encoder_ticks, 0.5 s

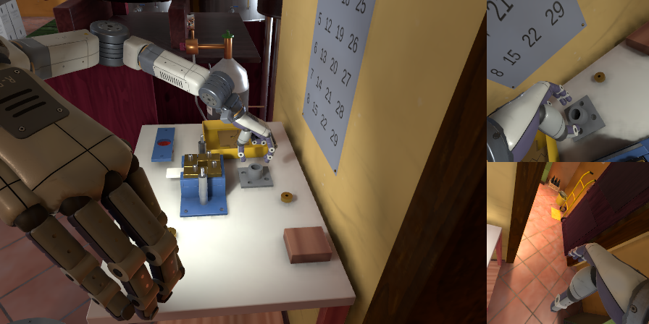R joints 97 13 -57 79 55 -106 52, 624 -35 399, 0 0 -100, 100 0 0, 96, tips 15 -12 123, 21 106 124, 4 106 125, -13 107 122, -28 104 102. L joints 66 86 -79 89 63 -47 45, 525 598 75, 0 -1 -100, -88 -48 0, 50, tips 15 -14 124, 23 -79 126, 7 -79 126, -10 -40 66, -21 -39 59. Torso joints 638. Base. Camera 785 -161 598, -30 77 -56, 92 38 3
3152,2196,1397,2941,2674,845,2639,96,15,-12,123,21,106,124,4,106,125,-13,107,122,-28,104,102,2795,3022,1152,3062,2765,1511,2559,50,15,-14,124,23,-79,126,7,-79,126,-10,-40,66,-21,-39,59,638,0,0,2048

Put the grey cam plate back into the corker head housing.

3152,2196,1398,2941,2674,845,2639,96,15,-12,123,21,106,124,4,106,125,-13,107,122,-28,104,102,2783,3010,1145,3046,2752,1526,2571,51,15,-14,124,23,-80,126,6,-80,126,-10,-40,66,-22,-40,59,638,0,0,2048
